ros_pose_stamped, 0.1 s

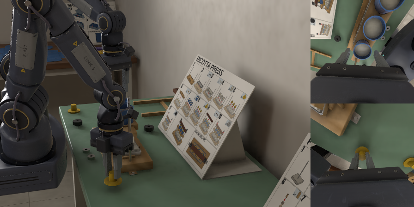R 276 -306 50, 0 0 -100, 64 -77 0, 20. L 350 12 182, 0 0 -100, -94 -34 0, 74. Base. Camera 61 -1455 645, 26 91 -32, 96 -28 0
right_pose: {position: {x: 0.2758, y: -0.3056, z: 0.0503}, orientation: {x: 0.940, y: 0.341, z: 0.002, w: 0.001}}
right_gripper: {position: 0.0204}
left_pose: {position: {x: 0.3496, y: 0.0121, z: 0.1825}, orientation: {x: 0.817, y: -0.576, z: 0.000, w: 0.001}}
left_gripper: {position: 0.0739}
base: {forward: 0.0000, left: 0.0000, turn_left: 0.000}

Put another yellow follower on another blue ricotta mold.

right_pose: {position: {x: 0.2709, y: -0.2888, z: 0.0916}, orientation: {x: 0.940, y: 0.341, z: 0.002, w: 0.000}}
right_gripper: {position: 0.0103}
left_pose: {position: {x: 0.3518, y: 0.0268, z: 0.1970}, orientation: {x: 0.818, y: -0.576, z: 0.000, w: 0.001}}
base: {forward: -0.0001, left: 0.0000, turn_left: 0.000}
